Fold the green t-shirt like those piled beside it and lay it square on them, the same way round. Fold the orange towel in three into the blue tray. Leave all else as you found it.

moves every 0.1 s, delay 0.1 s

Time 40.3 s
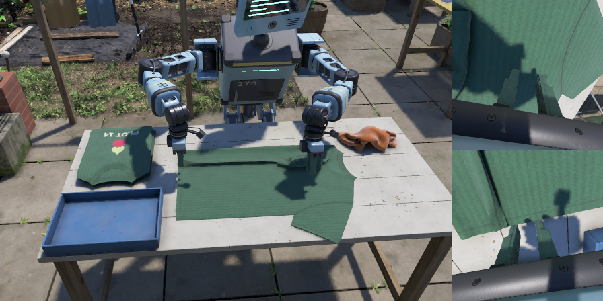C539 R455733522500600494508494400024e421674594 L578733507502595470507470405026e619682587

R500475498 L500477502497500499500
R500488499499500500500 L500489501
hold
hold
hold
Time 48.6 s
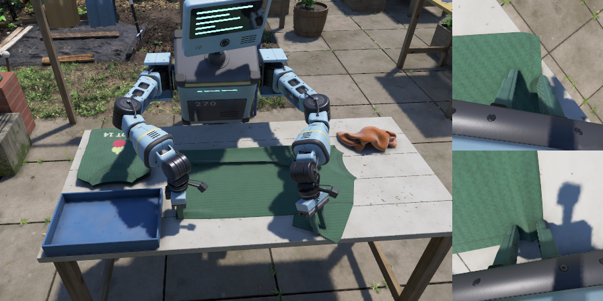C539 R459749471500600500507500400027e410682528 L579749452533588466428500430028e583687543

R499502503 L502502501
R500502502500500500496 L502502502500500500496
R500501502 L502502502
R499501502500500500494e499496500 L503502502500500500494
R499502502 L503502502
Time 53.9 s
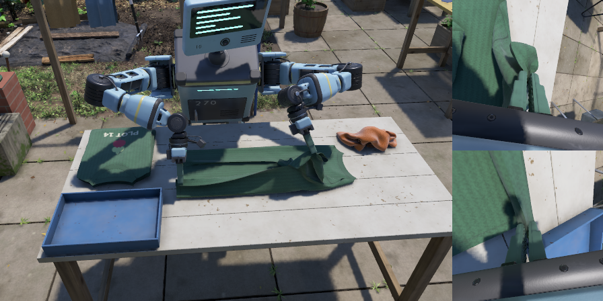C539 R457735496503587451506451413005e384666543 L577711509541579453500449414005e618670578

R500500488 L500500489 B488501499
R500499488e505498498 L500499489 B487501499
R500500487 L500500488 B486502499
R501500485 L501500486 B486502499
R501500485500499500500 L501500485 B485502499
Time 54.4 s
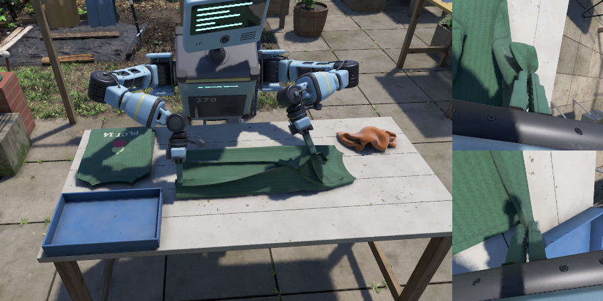C539 R457735496503587451505451413005e386666549 L577711509541579454501449414005e616669581

R500500484 L499500485 B485502499
R500500485 L499499486 B484502499
R501500485 L500500485 B484502499
R500500484 L501500485 B485502499
R500500484 L500500486 B485502499
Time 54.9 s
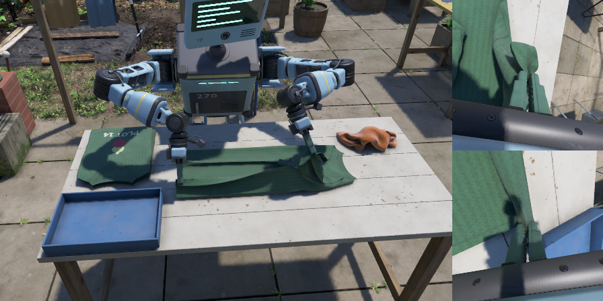C539 R457735496503587451506451413005e388668556 L577711509541579454500449414005e613669585

R500500486 L500500486500500501500 B486502499
R500500488 L500499488 B487501499
R500500487 L500500489e494496495 B488501499
R500500488 L499500489 B489501499
R500500490 L500499490499499500500 B490501499
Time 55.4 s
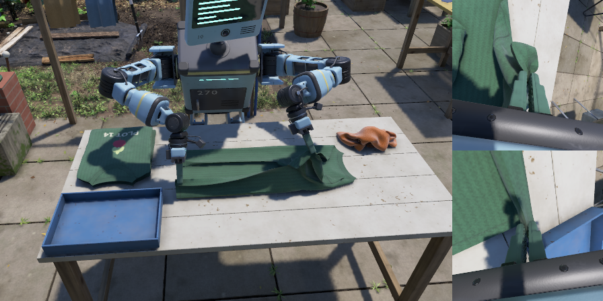C539 R457735496503587451506451413005e391669563 L577711509540579453500449414005e610669588

R500500492 L501500492 B492501500
R500500494 L500500494 B493501500
R500500495 L500501496 B495501500
R500500497 L500500498 B497501500
hold
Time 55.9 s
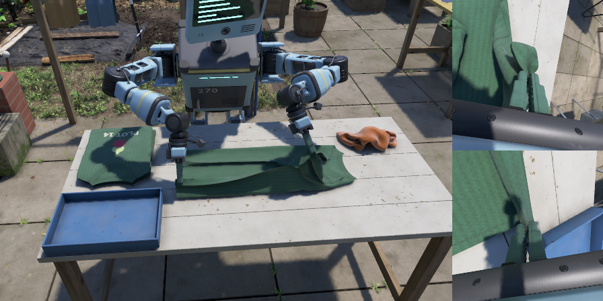C539 R457735496503587451505451413005e393670566 L577711509541579453501448414005e608669591

R500501500500499500500 L500500499
hold
hold
R500499500
Re502496500
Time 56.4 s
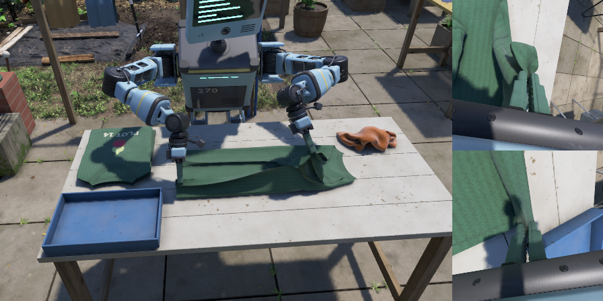C539 R457735496503587451506451413005e393670566 L577711509540579453501448414005e608669591

hold
hold
hold
R500500500
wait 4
R499501503498500500500 L501501508498497501500
R498501506495500500500 L502503516496494503500
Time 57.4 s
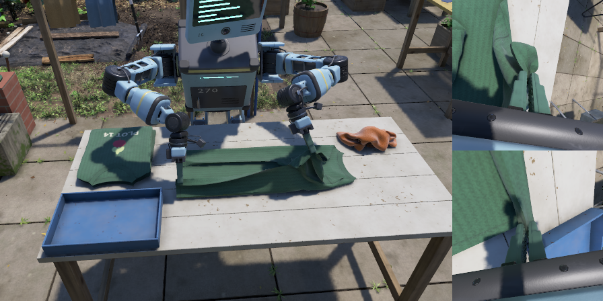C539 R457735496503587451506450413005e393669567 L577711509541578453502448415005e609669591

R498501508494500500500 L502505520495493504500
R499502508495500499500 L500507521494493503500
R500503508495500499500 L499509521494493503500
R499503508495500500500 L499510521495493504500
R499503508495500500500 L499510520495493504500
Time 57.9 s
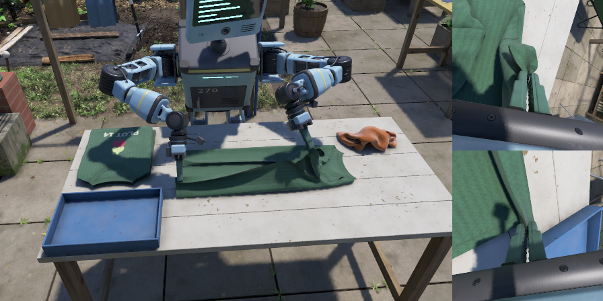C539 R457736500504582443506443418005e389670568 L578715519542576451515441421005e614672596

R499503508495500500500 L499512518495493504500
R499504507495501500500 L499513517495493504500e507505507
R500505507495501500500 L499514517495493504500e505503506
R500506507495500499500 L499516516495493504500e505506505
R499506506495500499500 L499517515495494504500
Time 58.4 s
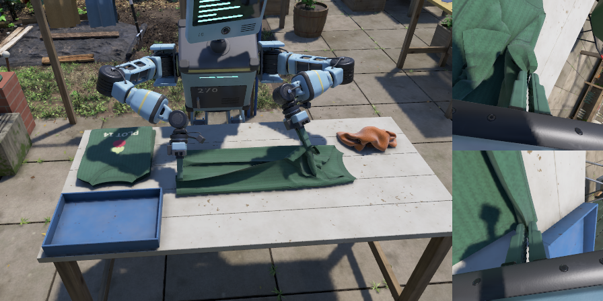C539 R456738504504576435505435424005e387671569 L577721530543574449530435430005e618675600

R499505505495500500500 L499518514495494504500
R500507505495500500500 L500520513495493504500
R500507505494500500500 L500522512494493504500
R499508505494500500500 L499524510494494504500
R499509504495500500500 L499527509495494504500
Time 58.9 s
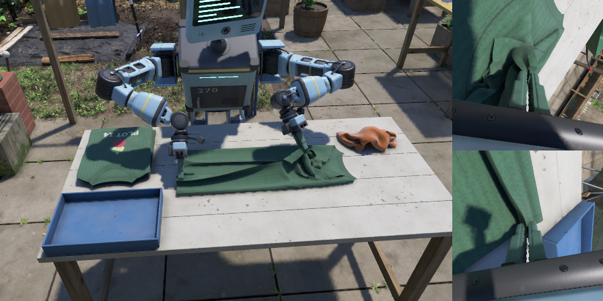C539 R456741508505569428505428431005e385675569 L576732538544572446543431442005e620681602

R500510503496500500500e500506498 L500528508495494504500
R500506501497500500500e501502498 L500518504497496502500
L500506501
hold
hold
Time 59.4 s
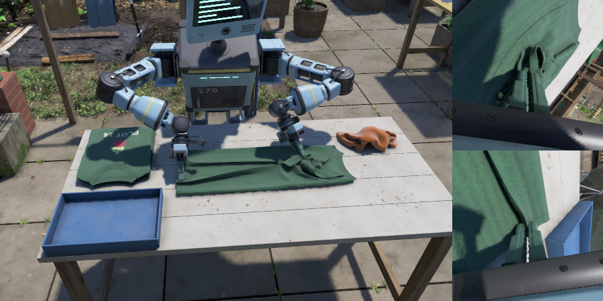C539 R456745509505564424505423436005e385678569 L576742541545571445551429451005e620687602

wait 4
R501500501501500500500 L499500503501501501500
R500500501502500500500 L499501506502502502500
R500500501503500500500 L499501506503503503500
R500500501503500500500 L498500506503503503500e503495506
R500500500503500500500 L498500506503503502500
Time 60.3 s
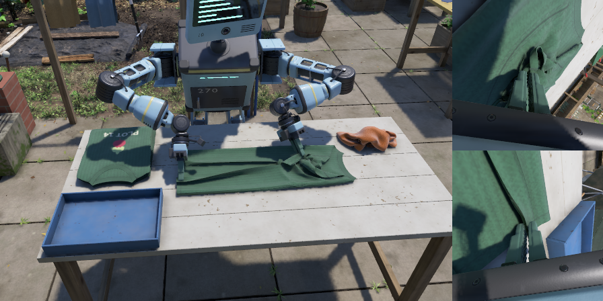C539 R456745509505566425505425434005e385677569 L576743543541573446551432447005e622687604

R500501500503500500500 L499501507503503502500
R500501501503500500500 L499501507504503502500
R500500501502500500500 L499501506503503502500
L499500503502501502500
R500500500501500500500 L499500501501500501500
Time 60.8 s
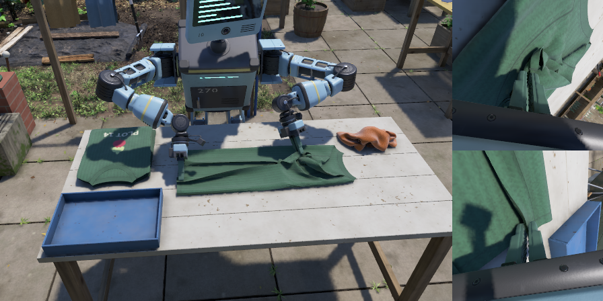C539 R456745510505570429505429430005e385676569 L575743546535578448551438440005e624686607

hold
hold
hold
hold
R500500502504500500507 L500500501503500502508
R500499503509500501519 L499499502506500504521
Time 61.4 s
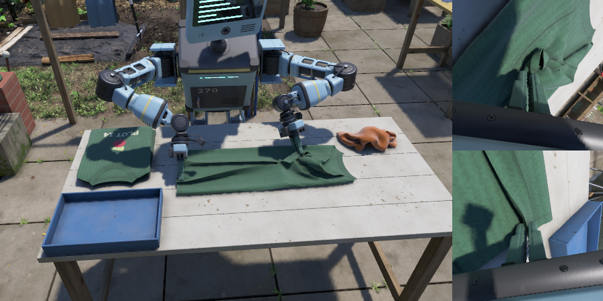C539 R456745510505571430505430429005e385676569 L575743547534579449551439439006e624686608

R500497502510500501500 L499498503508500505500
R500497502510500501500 L499499504508500505500
R499500504512500501500 L498500505508500506500
R499501506513500501500e503492500 L498501506509500506500
R500502507514500501500e505493499 L498502507510501506500
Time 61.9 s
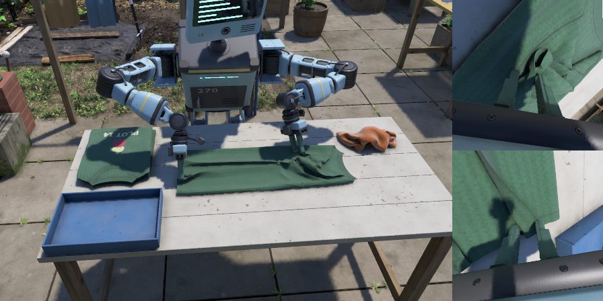C539 R456745512503584446506446416024e386672569 L574743549526589462557454432026e625685609

R500502507514500501500e506496498 L498502508509500506500
R500502507514500501500e504499498 L498503508509500506500
R499501507513500500500e505498498 L498502508510500507500
R499502508514500500500e506500497 L498502508510500507500
R500501508513500501500 L498502508509500506500
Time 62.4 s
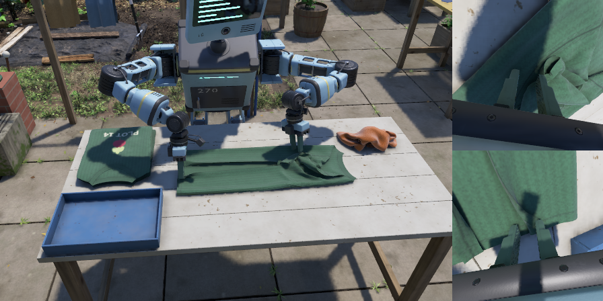C539 R455746516502595470506470405024e389670568 L573744553514597479561475425026e626684611

R500500509510500501500 L498502509507502505500
R499501511508500501500 L499502510506503503500
R499500511507500500500 L499501511505503503500
R499500511507500500500 L499501510505503503500
R499501511507500501500 L500501510505502503500
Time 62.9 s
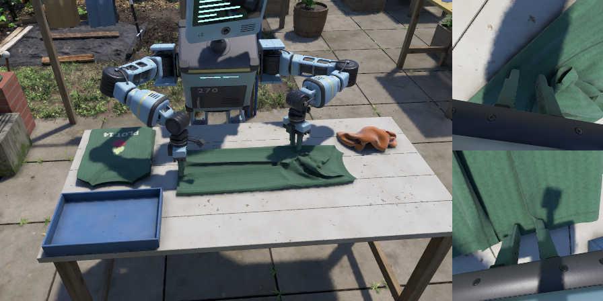C539 R455746521501599487507487401024e391671567 L572744558506599491560489420026e627685613

R499501511507500501500 L500501511505502503500
R499501511507500500500 L499501511505503503500
R499498510506500500500 L499499510504504502500
R500486505504500501500 L499488506503505501500
R501473499 L499476503501506500500
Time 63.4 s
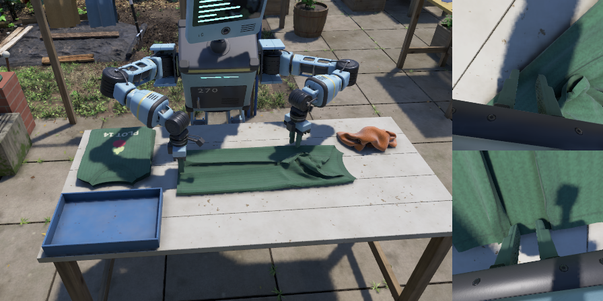C539 R455745527500600500507500400024e391672567 L572744564500600499555499416026e628685616

R500468496500500500500e501493501 L498470501500507500500e499487500
R499468495e501485504 L498469501500508500500
R500468495e504481504 L498469501500508500500
R501470496e505484503 L499472501500507500500
R501482498 L499483500
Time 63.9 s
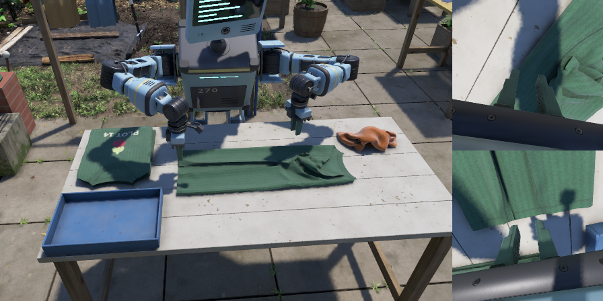C539 R455726524500600500507500400024e392663569 L571726564500600499542499409026e628679616

L499495500
hold
hold
L504504496500503500503
L508508491500507500506
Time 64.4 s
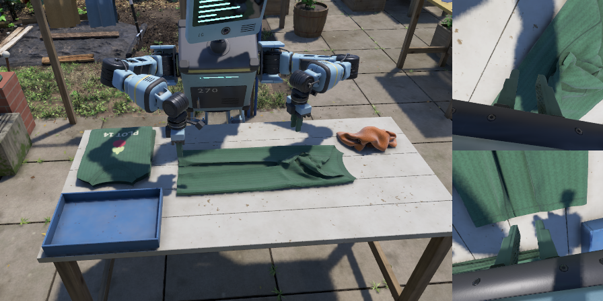C539 R455724524500600500507500400024e392662569 L570725564500600499540499409026e627678616

L511511487501509500500
L513512485500509500504
L514513485500510500500
L515513485500511500503
L514513484500511500500
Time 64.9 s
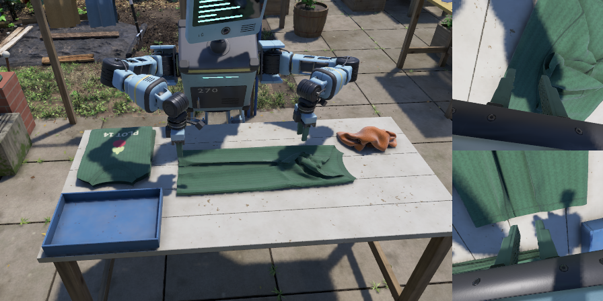C539 R455724524500600500507500400024e392662569 L577731557500600500523500403039e627681615

L513512485500510500503
L511510487499508500500
L509509490499507499500
L505509494
L501509498500501500500
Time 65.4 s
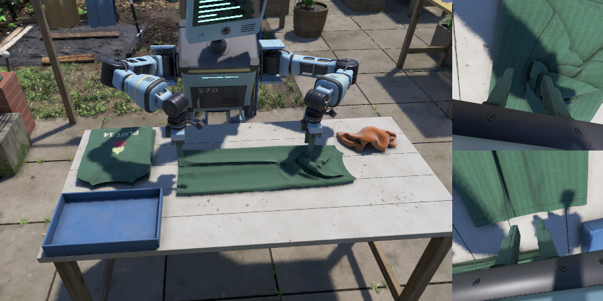C539 R455724524500600500507500400024e392662569 L584737550500600500507500400042e627683614

L500510500
L500511500e501500501
L500513500
L500512500
L500511500
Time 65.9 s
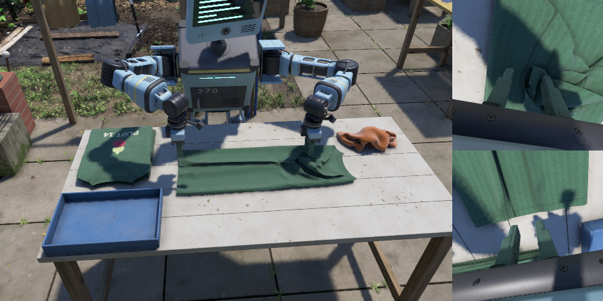C539 R455725524500600500507500400024e392662569 L584744550500600500507500400042e627685613

L500509500
hold
hold
hold
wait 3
L500501499500500500493
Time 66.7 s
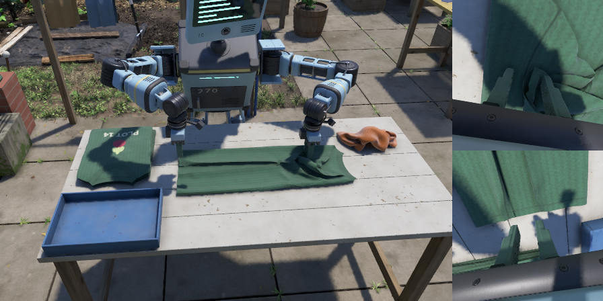C539 R455724524500600500507500400024e392662569 L584746550500600500507500400042e627686613

L500501498500500500486
L500500498
L500500498500500500493
L500500498
L500501498500500500490
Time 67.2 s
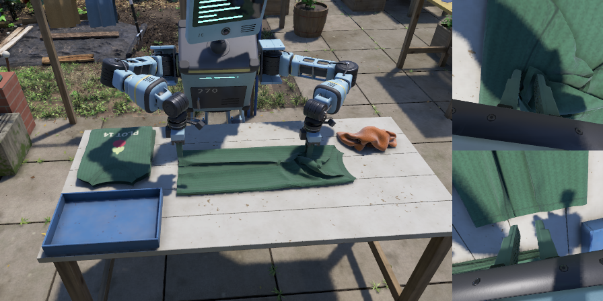C539 R455724524500600500507500400024e392662569 L584747549500600500507500400021e627686613

L500501498500500500490
L500500498500500500497
L500500497
L500500497500500500495
L500500498
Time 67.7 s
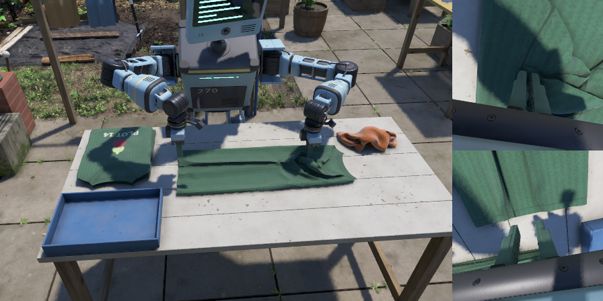C539 R455724524500600500507500400024e392662569 L584747548500600500507500400003e626686612

L500500499
hold
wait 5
L502496502498500500500
L503491504496500500500
L503488505495500500500
